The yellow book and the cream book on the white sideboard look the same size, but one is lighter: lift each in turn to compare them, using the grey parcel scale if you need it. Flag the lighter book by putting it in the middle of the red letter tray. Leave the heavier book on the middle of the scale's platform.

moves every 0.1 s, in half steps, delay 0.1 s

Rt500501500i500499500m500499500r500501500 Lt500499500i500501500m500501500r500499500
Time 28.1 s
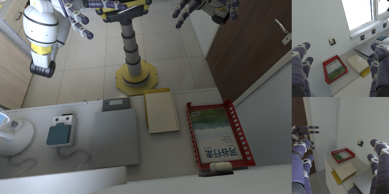C562 R453588390588507453454491412202t529383735i529616735m471616735r471384735e320681404 L555604404470510405412535532202t529617735i529383734m471383734r471617734e637689529

R496518483507506503500t500509500i500493500m500493500r500507500 L489516481508496502500t500491500i500508500m500508500r500493500
R492546460517514510500t500507502i500490503m500490503r500510503 L473540453519490504500t500493503i500511504m500511504r500489504
R487566439525522515500t500504500i500496500m500496500r500504500 L459558429529486504500t500496500i500504500m500504500r500496500
R485570435526522516500t500501499i500497499m500497499r500503499 L455564424532484505500t500499499i500503499m500503499r500497499e463468368
R484570438526524516500i500500498m500500498r500500498 L456562428534484504500t500500498i500500498m500500498r500500498
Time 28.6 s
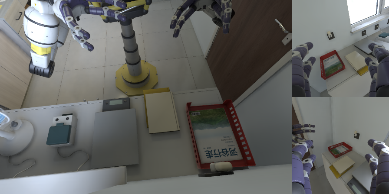C562 R451598381582519445445498417192t529390736i529608736m471608736r471392736e319679404 L550614393476523406409528530192t529610736i529392736m471392736r471608736e635685517

R484572438526524516500t500502499i500498499m500498499r500502499 L456562428534484504500t500498499i500502499m500502499r500498499
R486570437527524518500t500505502i500492502m500492502r500508502 L457562426534484504500t500497501i500505501m500505501r500495501
R488572436527524518500t500514503i500478504m500478504r500522504 L457564426535484505500t500487503i500519504m500519504r500481504
R487570434527524518500t500504501i500494501m500494501r500506501 L457564426535484505500t500499500i500501500m500501500r500499500e431472392
R487570434527524518500t500497498i500507498m500507498r500493498 L454562425534484504500t500495500i500507501m500507501r500493501e446456406
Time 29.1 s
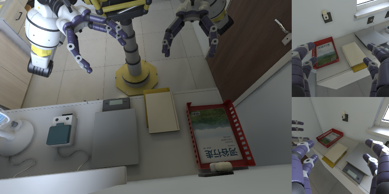C562 R447618365566542437429507430168t529400737i529595737m471595737r471405737e321676402 L539631375488548413404516522173t529601736i529403737m471403737r471598737e622678487

R487570434527524518500t500492498 L454562425532484505500t500506498i500490497m500490497r500510497e474422426
R489570437527524518500e500458483 L458562424532484505500e482412435
R488572436527524518500e492450481 L458564424532486505500e473416436
R486570432526524516500e496452483 L458564424532486505500e451444434
R487572434526522516500e497452485 L458564424532486507500e444446436
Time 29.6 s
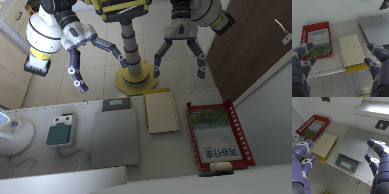C562 R442637348545565439415511449187t529394735i529606735m471606735r471394735e323668398 L528649356498571430401508511186t529606735i529395735m471395735r471605735e611661466

R487570431526524516500e506458484 L457564423532486507500e441448438
R486572432526524516500e518466483 L459564422531486506500
R488572433525522515500e516460484 L459564422529486507500
R487570431525522515500e519462485 L461566425526486506500
R488570429525522515500e530466484 L463570431521488505500
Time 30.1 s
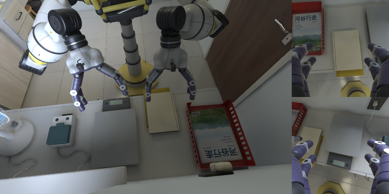C562 R438657331522583449405507470187t529394735i529606735m471606735r471394735e326658393 L518667337503589454400502498187t529607735i529394734m471394734r471606734e592650449

R490574432525522515500e530464484 L464574437515490504500
R489572430522522514500e536466485 L469576441512492504500
R490552449516518509500e532482490 L476556458506494501500
R495524475 L489526481
R501502497497502499500 L498504497
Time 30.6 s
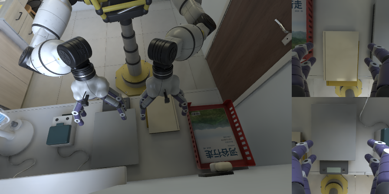C562 R434674316504594466401500489187t529394735i529606735m471606735r471394735e336649389 L510684324503595470400500490187t529607735i529394734m471394734r471606734e571647439

hold
L500502500498500501500
R499504498
hold
R500500500 L500498500
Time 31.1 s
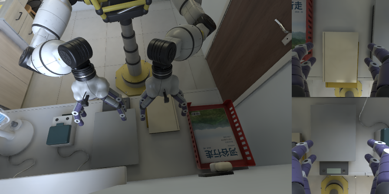C562 R434674316504593465401500489187t529394735i529606735m471606735r471394735e336649389 L510684324503595468400500490187t529607735i529394734m471394734r471606734e572649439

hold
hold
hold
hold
hold
